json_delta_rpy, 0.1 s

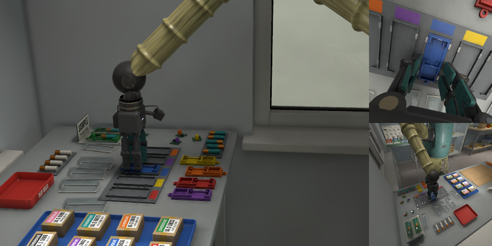R 815 -356 39, 0 0 -100, -17 99 0, 46. Base. Camera 188 883 655, 34 -87 -35, -94 -35 -4

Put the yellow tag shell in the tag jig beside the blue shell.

{"arm": {"position": {"x": -8.2, "y": -6.2, "z": 8.9}}}
